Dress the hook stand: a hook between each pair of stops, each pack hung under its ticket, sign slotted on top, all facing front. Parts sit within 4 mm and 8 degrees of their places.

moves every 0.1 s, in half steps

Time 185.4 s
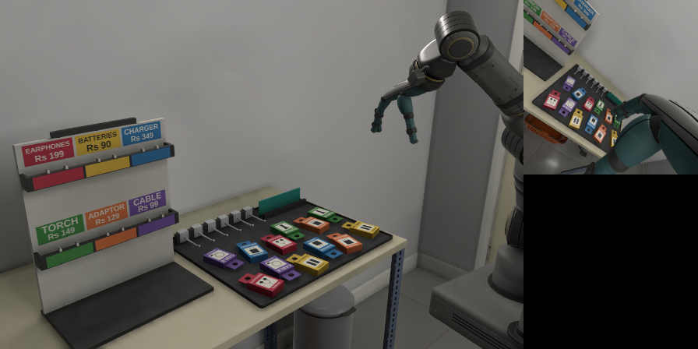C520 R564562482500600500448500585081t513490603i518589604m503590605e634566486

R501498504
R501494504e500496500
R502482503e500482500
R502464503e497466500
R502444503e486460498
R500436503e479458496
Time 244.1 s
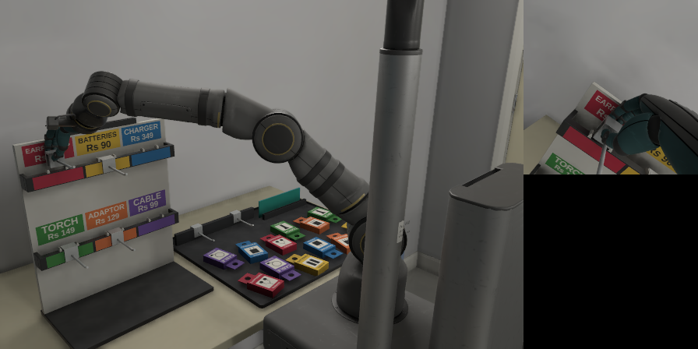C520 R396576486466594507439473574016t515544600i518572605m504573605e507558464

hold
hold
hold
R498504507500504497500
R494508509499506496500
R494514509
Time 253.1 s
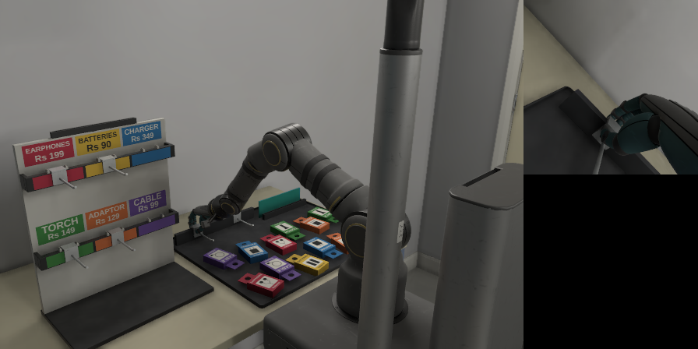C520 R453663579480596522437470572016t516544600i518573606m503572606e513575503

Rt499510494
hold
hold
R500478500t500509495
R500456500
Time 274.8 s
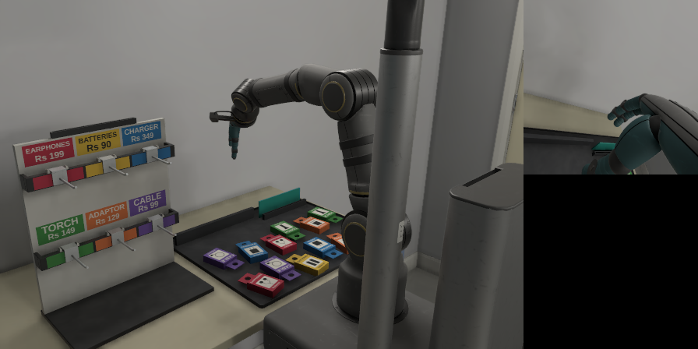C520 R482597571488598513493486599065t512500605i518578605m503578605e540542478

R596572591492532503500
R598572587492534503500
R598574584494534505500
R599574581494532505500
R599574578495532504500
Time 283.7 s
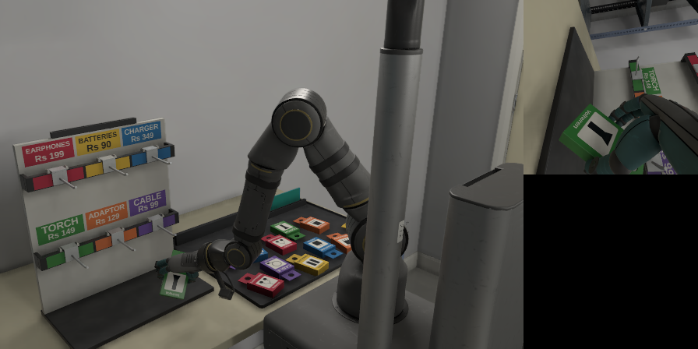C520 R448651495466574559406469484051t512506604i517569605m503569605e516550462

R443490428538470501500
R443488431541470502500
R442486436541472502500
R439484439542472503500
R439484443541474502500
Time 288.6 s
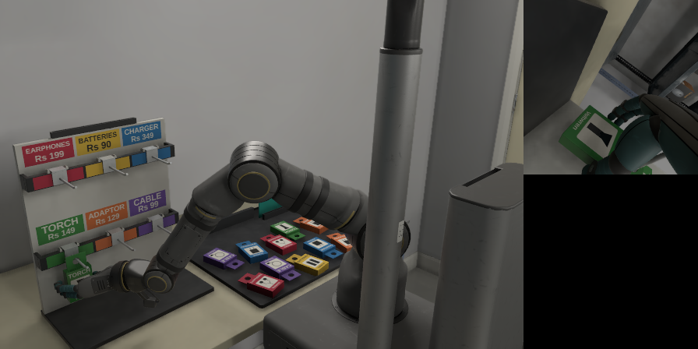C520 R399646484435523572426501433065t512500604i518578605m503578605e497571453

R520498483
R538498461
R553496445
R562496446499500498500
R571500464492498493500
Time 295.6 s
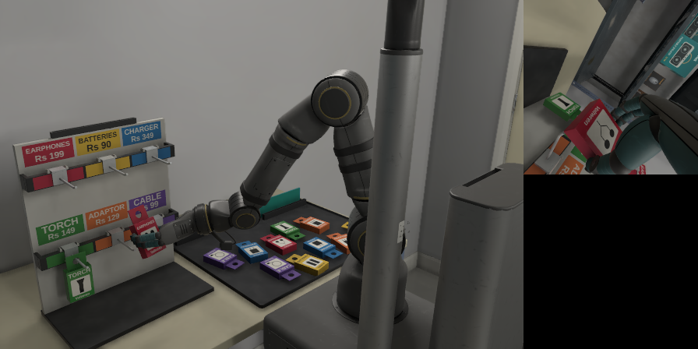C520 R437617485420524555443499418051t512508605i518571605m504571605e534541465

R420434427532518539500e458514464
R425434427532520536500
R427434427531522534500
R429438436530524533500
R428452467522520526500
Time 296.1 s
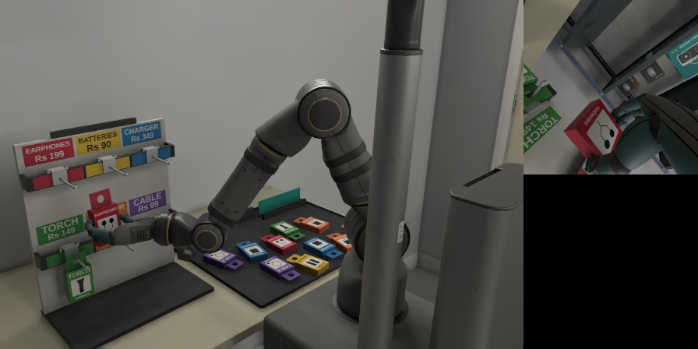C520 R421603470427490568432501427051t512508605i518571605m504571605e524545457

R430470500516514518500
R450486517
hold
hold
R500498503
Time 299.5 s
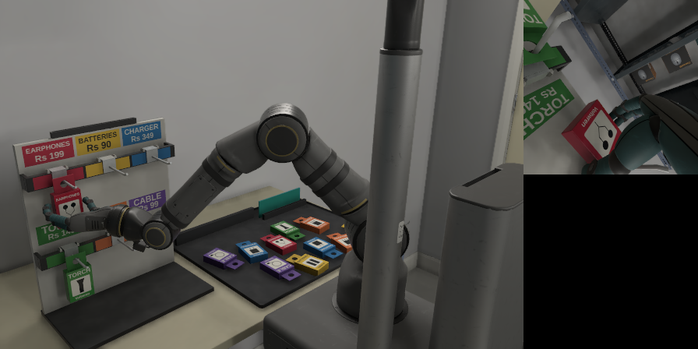C520 R399601484433481572427501432065t513500605i518578605m504578605e509555460

R541498462
R558498444
R566500445497500500500
R575512473490496493500
R584524509479492486500
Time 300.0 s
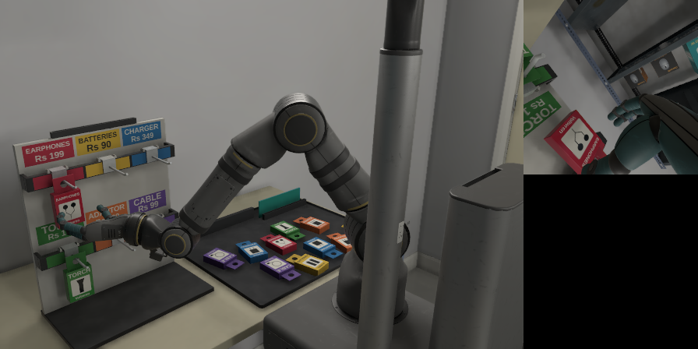C520 R412602475432484571428500431065t513500605i518578605m504578605e516550457

R591538551472490479500
R593548577465488474500
R595554593463490470500
R597556595462490469500
R601554594463494468500
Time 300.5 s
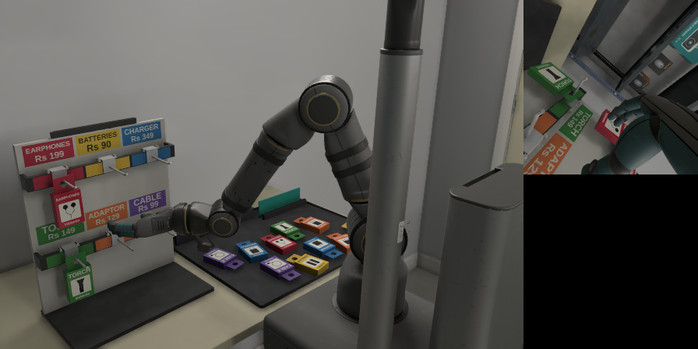C520 R431613490426515566433496426065t513500605i518578605m504578605e528543464

R605554589463496468500
R607554585463498468500
R609556581463498468500
R609558575465500466500
R611560574466500465500
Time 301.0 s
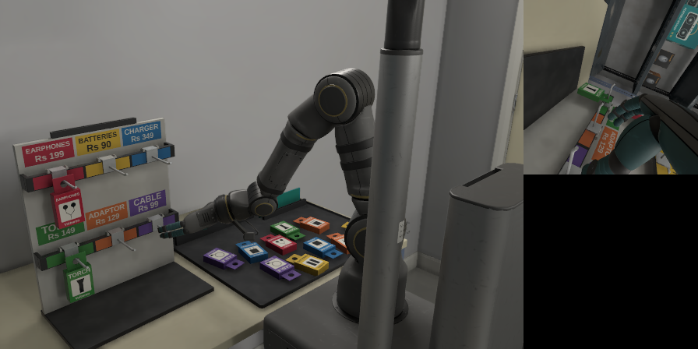C520 R453626507432547557433492426065t513500605i518578605m504578605e537541469

R612558569466502465500
R613558567466502465500
R615556566467504462500
R617554565467504462500
R617552562467504460500
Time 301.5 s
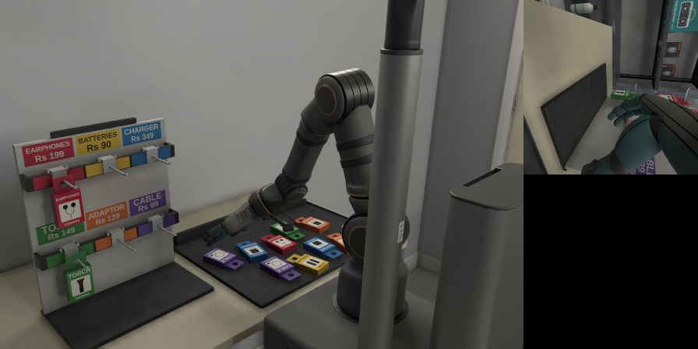C520 R477638520449574544429493430065t513500605i518578605m504578605e538542475

R617550559467504460500e474518542
R616546558467502460500e469524546
R614544555467502460500
R611542551467502460500
R603546547470504460500
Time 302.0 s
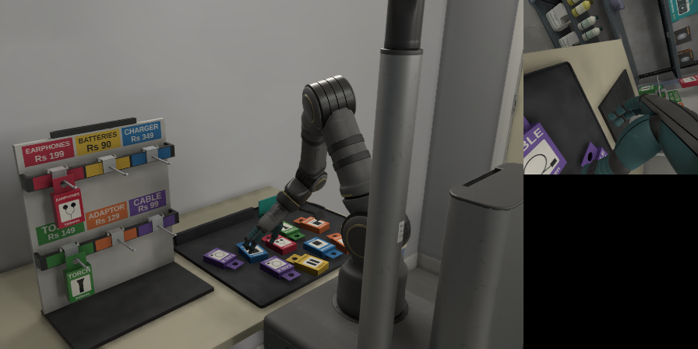C520 R502648531473593524427497432065t513500605i518578605m504578605e532547485

R581558534476504468500
R552568523483502478500
R526554511
R512532506
R504510502
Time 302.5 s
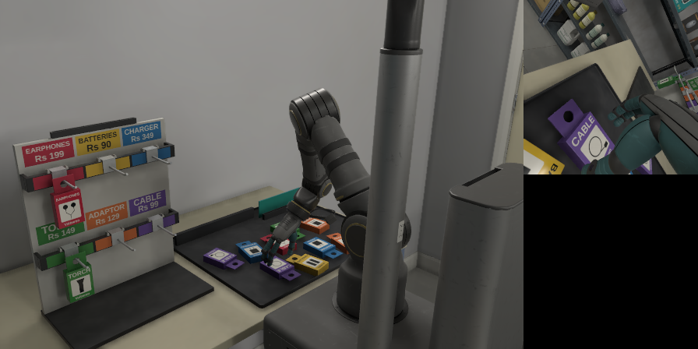C520 R511659535486598515426499433065t513500605i518578605m504578605e527555495

hold
hold
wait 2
R499512498
R499526496500500497500
R498540494
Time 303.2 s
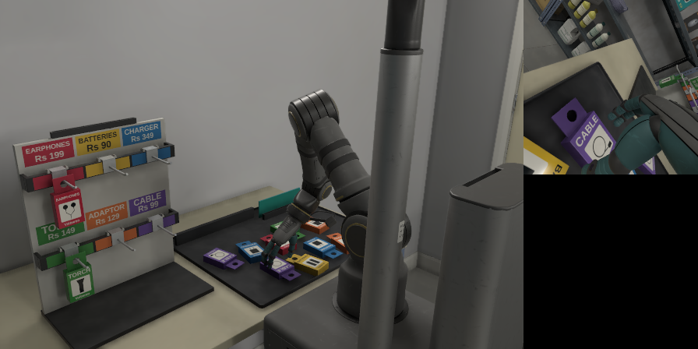C520 R511661534486598516426500433065t513500605i518578605m504578605e526556496

R499544496
R499532498
hold
hold
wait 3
Rt500502500i500496500m500497500
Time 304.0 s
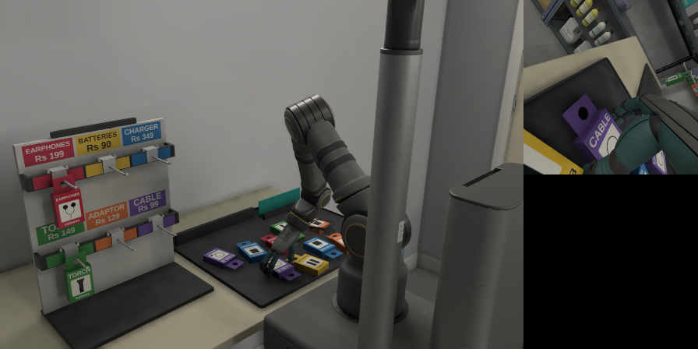C520 R511666534487598516426501433065t513500605i518578605m504578605e524559498

Rt500505500i500494500m500495500
hold
Rt500505500i500494500m500495500
Rt500504500i500494500m500495500
Rt500504500i500498500m500495500
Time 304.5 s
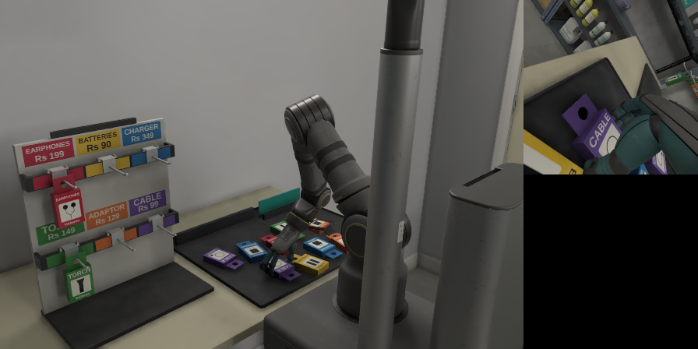C520 R511666534487598516426501433054t513505605i518571605m504571605e524559498

Rt500499500i500501500m500495500
Rt500504500i500497500m500499500
Rt500510500i500493500m500499500
Rt500516499i500490499m500497499
R500496500
R500472500498502501500t501515499i499490499m500495499
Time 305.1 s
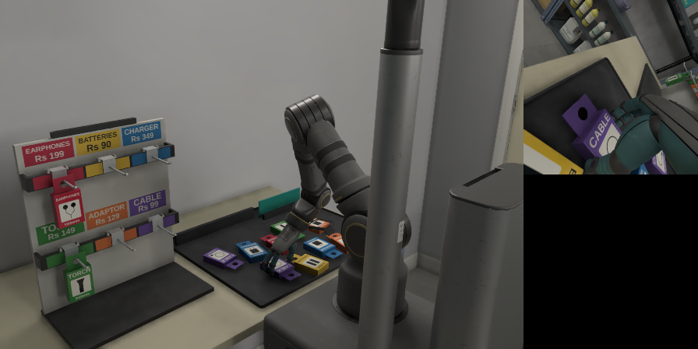C520 R511666534487598516426501433051t512506605i518569605m504570605e524559498

R497444500498504504500
R483428498494512509500
R467428492490520517500m500495499
R453440491485530524500
R444450489483536528500
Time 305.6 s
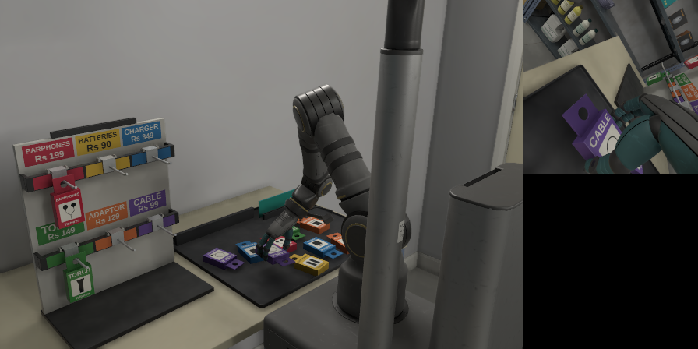C520 R506654533481597513420492441051t513506605i517569605m504570605e528552492

R442458489482538529500
R439460489480536530500
R439462489480536530500
R439462489480536530500
R438460491480536530500
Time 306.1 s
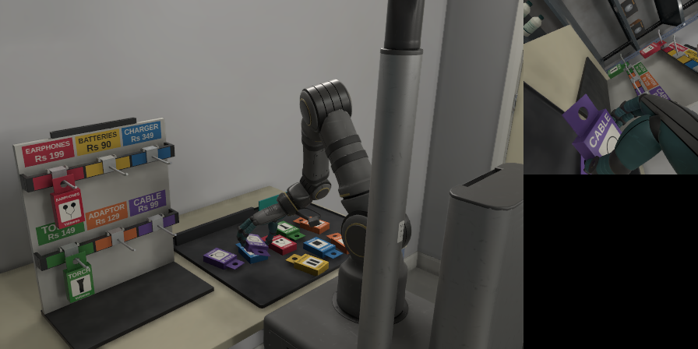C520 R493646530463593507411468467051t513506605i517569605m504570605e531549489

R438460491478536531500
R440460493478536531500
R440460493478536531500
R440460493478536531500
R441460492478534531500
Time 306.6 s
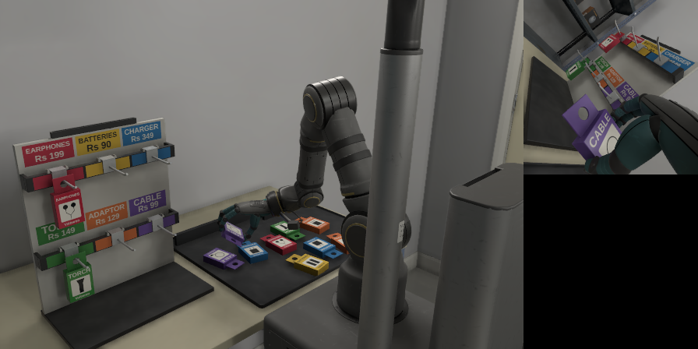C520 R480637528446584505416446496051t513506605i517569605m504570605e533547486

R444462492477534530500
R445460494477534530500
R445460494477534530500
R448460494478534531500
R451462495477534532500
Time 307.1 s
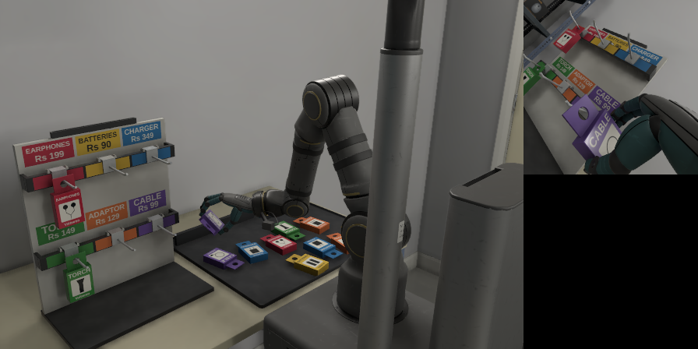C520 R468628527430571508432431525051t513506605i517569605m504570605e532546483

R452462493477534532500
R454462492477534532500
R456462491478534531500
R462464489477534532500
R466466488477534532500
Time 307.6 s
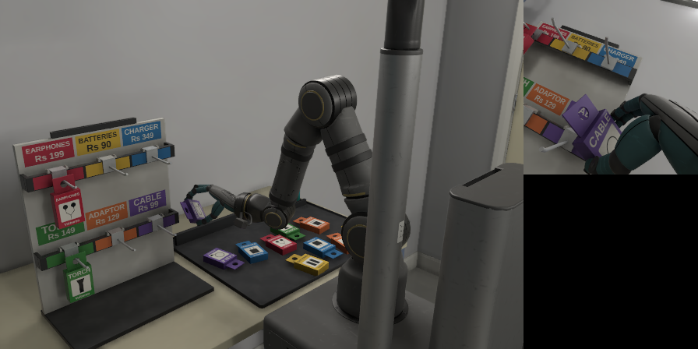C520 R458620525419556516458425551051t513506605i517569605m504570605e530545479

R469468486476534531500
R474470485476534531500
R480472480476534531500
R489474476476534531500
R496478471476532531500
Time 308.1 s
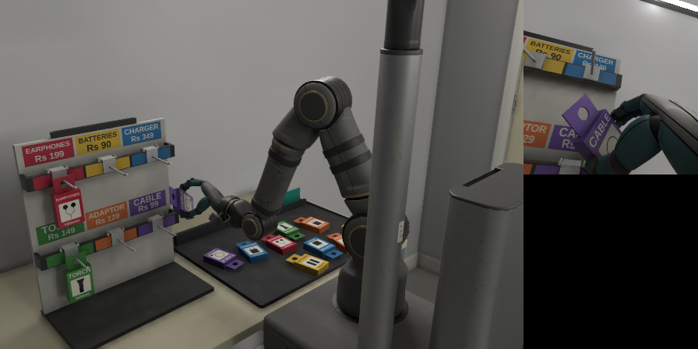C520 R452614521413541528489429570051t513506605i517569605m504570605e528545475

R503484468476532531500
R509492466476532531500
R515500464474534529500
R518512461473534528500
R521524462470534527500
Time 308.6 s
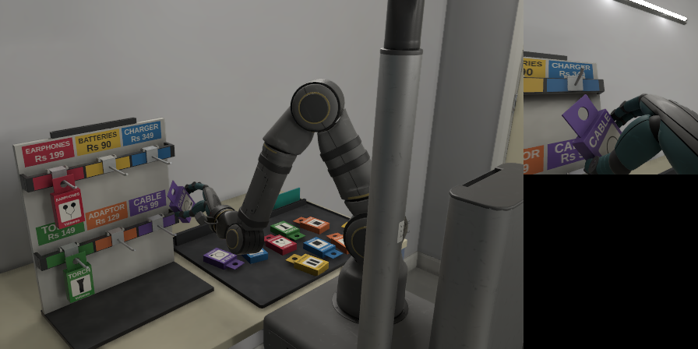C520 R454612514414528542521444581051t513506605i517569605m504570605e525546471

R522538463470534527500
R522548466470534527500
R517560470472532526500t500515499e440538497
R509570476472532526500e434546499
R502578479470532527500
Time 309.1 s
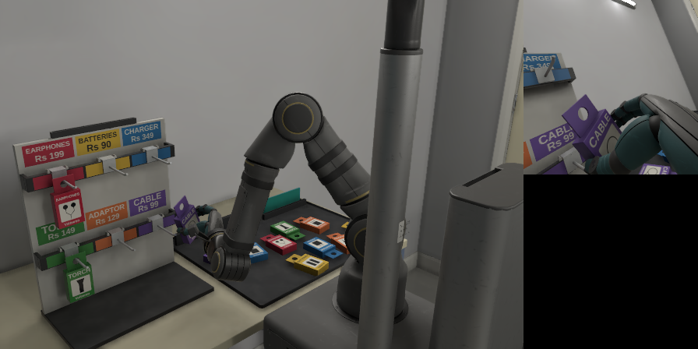C520 R458622507420522556549468581051t512506605i517569605m504570605e515552471

R498584484470534527500
R495588486470534527500
R491588492474532525500
R476572511478524521500
R463550530485516514500
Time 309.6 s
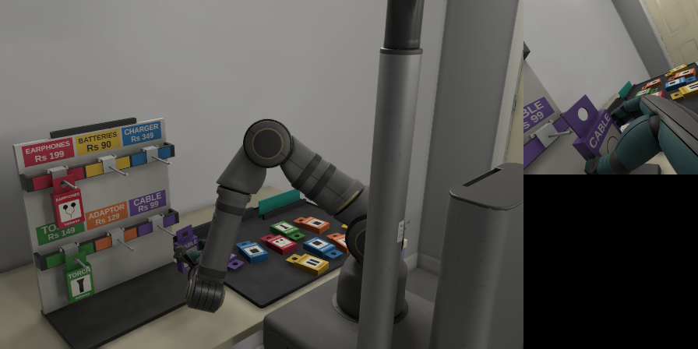C520 R457639505431520569570495571051t512506604i517569605m504570605e502565473

R465526534
R480510523497504502500
hold
hold
hold
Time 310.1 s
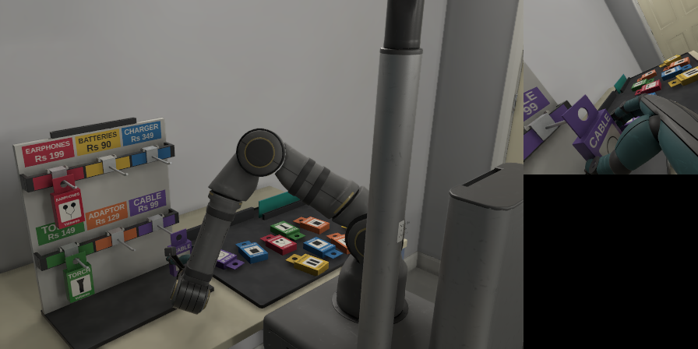C520 R452643509433521572573499568051t512506604i517569605m504570605e500569474

R496498511501496504500
R489498518500494507500
R479502528
R471504534501498504500
R462506543
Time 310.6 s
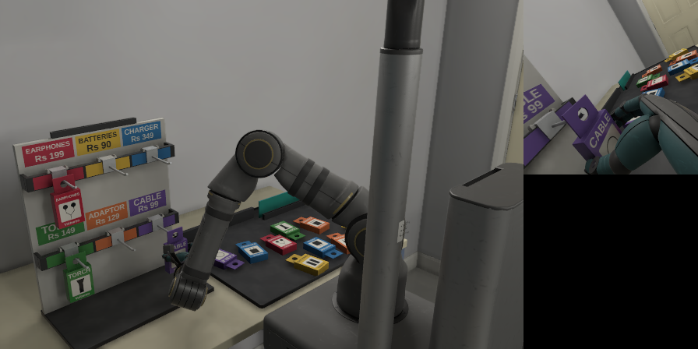C520 R448643513431518570571501570051t512506604i517569605m504570605e499570475

R457504550
R457504550
R461502544
R474504529
R486506515
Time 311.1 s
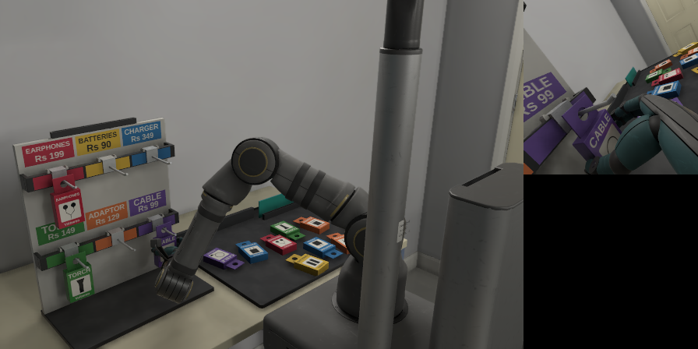C520 R440644522431518570572501570051t512506604i517569605m504570605e498574478

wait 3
Rt501511500i500493500m500497500
Rt500504500i500498500m500499500
Rt500499500i500501500m500501500
Rt500499500i500501500m500501500
Rt500498500i500502500m500502500
Rt500498500i500502500m500503500
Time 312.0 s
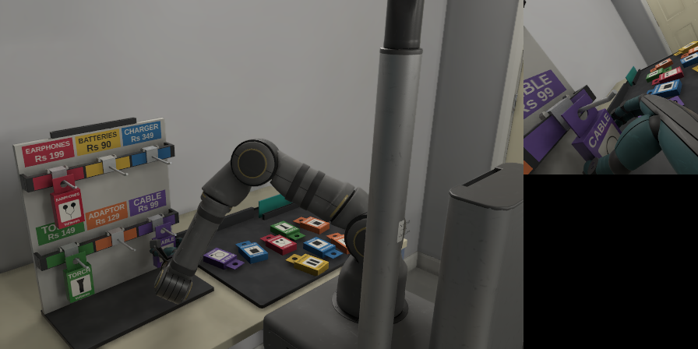C520 R440645522431518570571501570056t513504605i518572605m504572605e497575478

Rt500495500i500507500m500506500
Rm500506500
Rt500498500
hold
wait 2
R521498482
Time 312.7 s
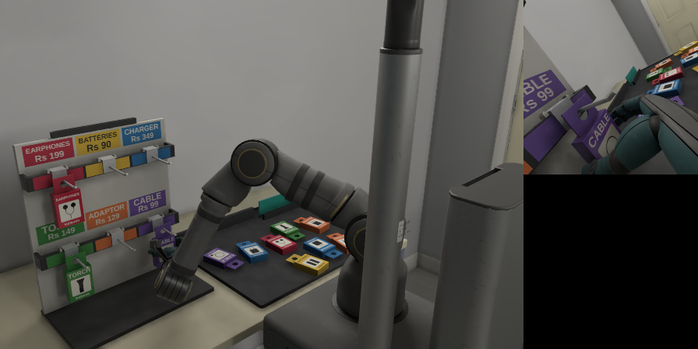C520 R440645522431518570571501570066t513500605i518578605m503578605e497575478

R540498463
R556498445
R562496446499500498500
R566496468491502492500
R570494497485504484500
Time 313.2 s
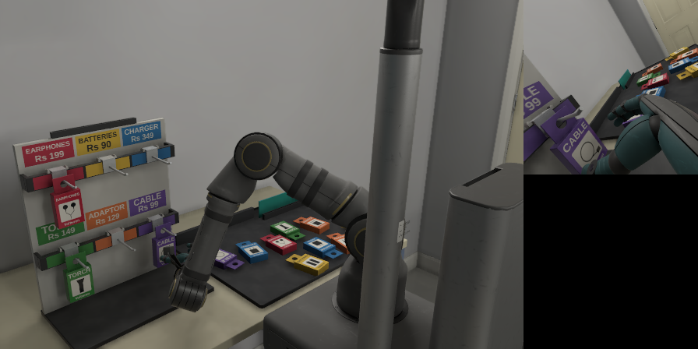C520 R450645513431519570571501570066t513500605i518578605m503578605e499570476

R571496534476506475500
R571496561472508469500
R570496580466508465500
R573498590465508464500
R578498597465506466500
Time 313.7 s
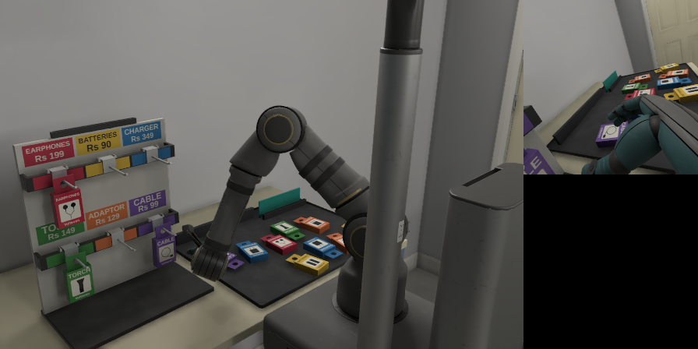C520 R465645524441546566574499567066t513500605i518578605m503578605e511558481

R586498601465506466500
R591496601465504466500
R597496602466502468500
R600498600467500470500
R606500598468500471500
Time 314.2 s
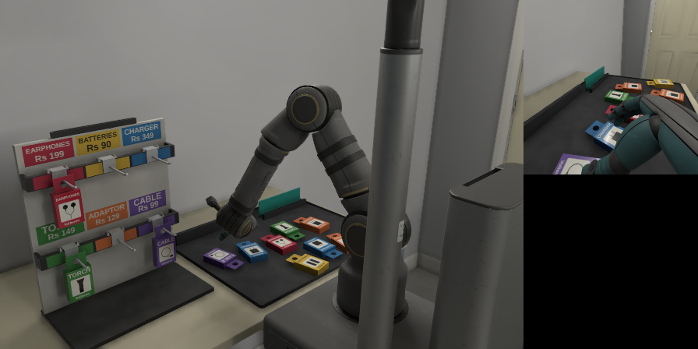C520 R484645544457573553576498565066t513500605i518578605m503578605e526549485

R608500594470498473500
R610500590471496474500
R614500585472496476500
R617500582475494476500
R619500578477494480500
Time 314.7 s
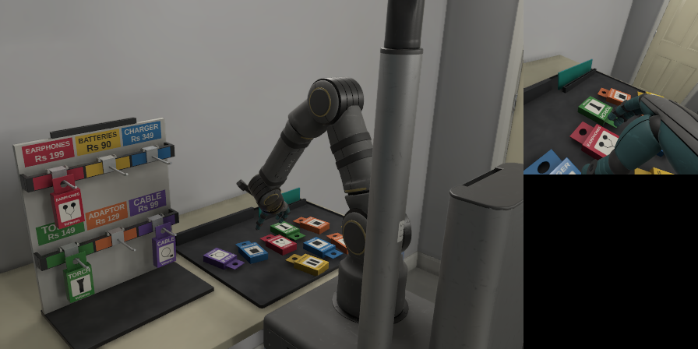C520 R507646562471589535574498567066t513500605i518578605m503578605e536547488

R621502574478492481500
R625504569478492481500
R627506565481492482500
R629506561481490482500
R629506558482490483500
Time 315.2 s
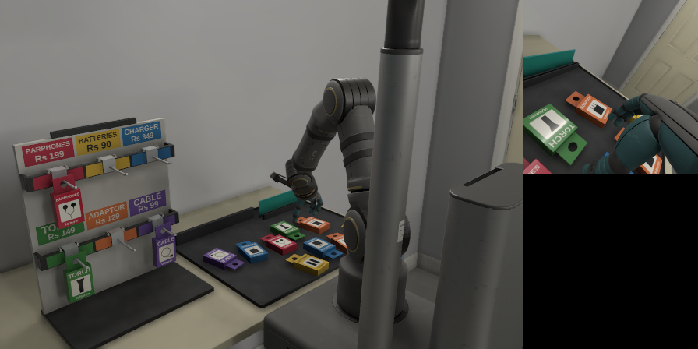C520 R533647576481596520570499571066t513500605i518578605m503578605e544548494

R629506555484488482500
R631508551485488484500
R632508548485488484500
R634510544485488484500
R632512543485486484500
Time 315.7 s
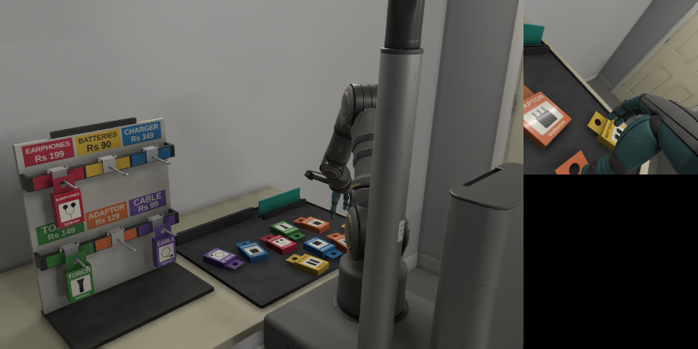C520 R561649586492599507564500577066t513500605i518578605m503578605e554552501

R627520539486486485500
R600538530490488487500
R569554518494492492500
R532548509496496495500
R512528503
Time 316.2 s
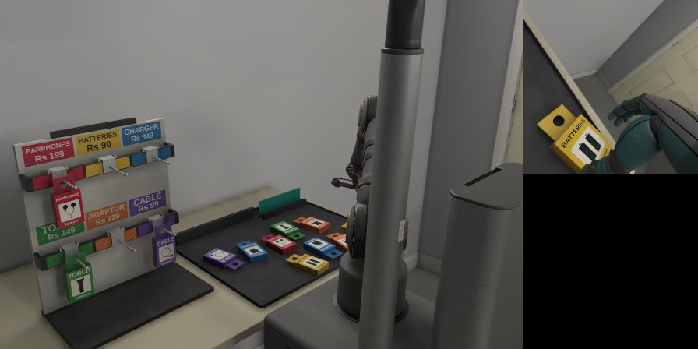C520 R580657592499600499558501581066t513500605i518578605m503578605e563560508

hold
hold
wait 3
R497500500
hold
R497500500
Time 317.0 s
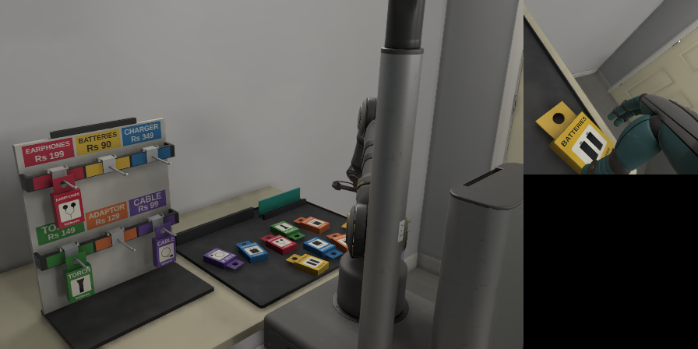C520 R580658592500600499558501581066t513500605i518578605m503578605e563561509

hold
hold
R474496509502500499500
R453494518
R452494519
R470498510
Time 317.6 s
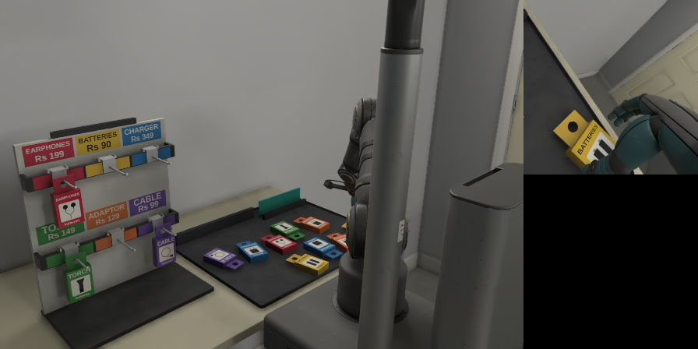C520 R574658594500600500558500582066t513500605i518578605m503578605e561561510

hold
hold
hold
R501512502
R503528500
R501542502
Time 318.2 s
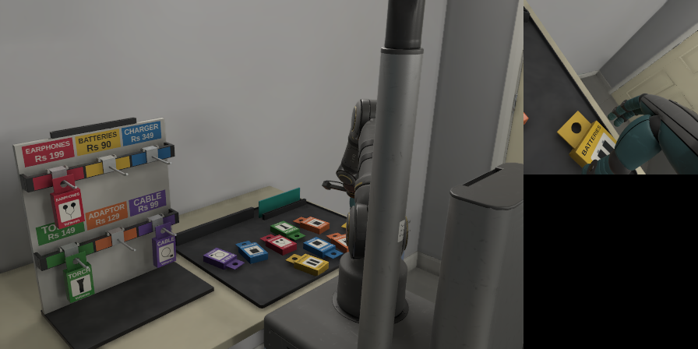C520 R574659594500600500558500581066t513500605i518578605m503578605e560562511

R500546500
R500532500
R500518500
hold
hold
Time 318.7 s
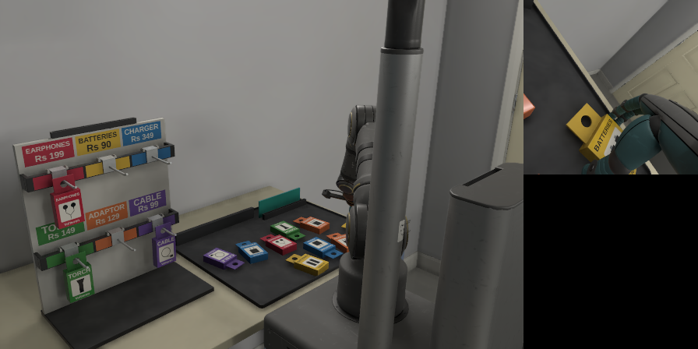C520 R574665594500600500558500581066t513500605i518578605m503578605e559566513

hold
Rt500503500i500497500m500497500
Rt500505500i500495500m500495500
Ri500495500m500495500
Rt500505500i500495500m500495500
Rt500504500i500495500m500495500
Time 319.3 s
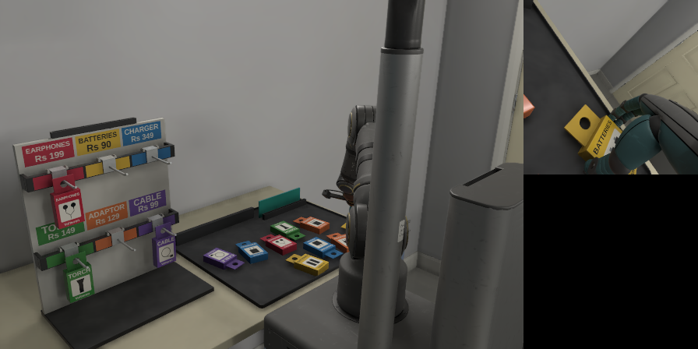C520 R574665594500600500558500581055t513505605i518572605m504573605e559566513

Rt500504500i500495500m500495500
Rt500502500i500499500m500499500
Rt500508500i500496500m500499500
Rt500513500i500493500m500498500
Rt501515499i500492499m500496499
R500494500t501515499i500490499m500494499
R497472500
R490446497501500502500
